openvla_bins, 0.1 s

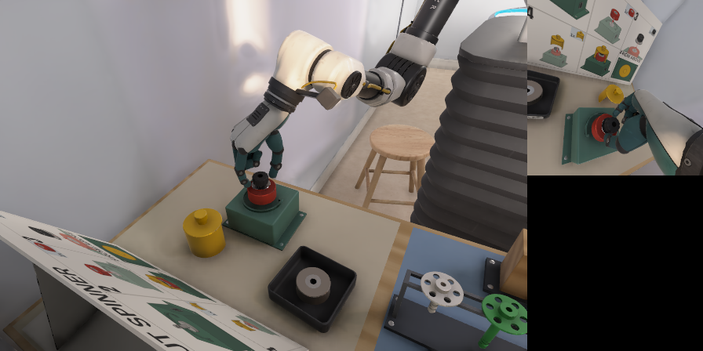R -7 2 597, 8 78 62, -90 32 -29, 23, tips 15 20 124, 15 73 125, 6 43 74, -10 40 65, -21 39 57. Base. Camera 486, -8 -79 -61

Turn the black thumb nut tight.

128 128 128 125 96 103 60 128 128 128 128 128 128 128 128 128 128 128 128 128 128 128 128 128 128
